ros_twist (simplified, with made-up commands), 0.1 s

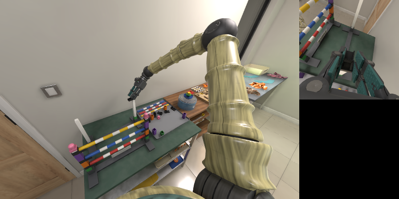R 775 -267 311, -7 70 -71, 99 11 0, 26. Base. Camera 126 -46 744, 71 -42 -57, -51 -86 0

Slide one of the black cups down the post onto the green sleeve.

twist: {linear: {x: -0.002, y: 0.008, z: -0.104}, angular: {x: 0.00, y: 0.00, z: 0.00}}
gripper: {position: 0.019}
cmd_vel: {linear: {x: 0.000, y: 0.000}, angular: {z: 0.00}}
